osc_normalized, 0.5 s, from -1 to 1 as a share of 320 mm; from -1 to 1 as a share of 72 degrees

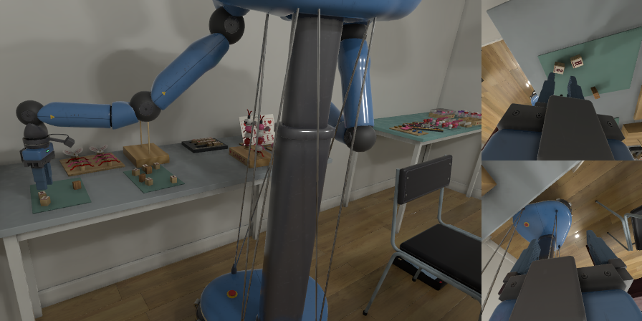R 219 -215 93, 0 0 -100, 0 -100 0, 94. L 30 789 75, 0 -1 -100, 100 -8 0, 28. Base. Camera -983 403 512, 91 -22 -34, -22 -97 6

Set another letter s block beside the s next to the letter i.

[0.000, 0.000, 0.000, 0.000, 0.000, 0.000, -1.00, -0.016, 0.018, -0.048, 0.000, -0.004, -0.004, 0.40, 0.000, 0.000, 0.000]
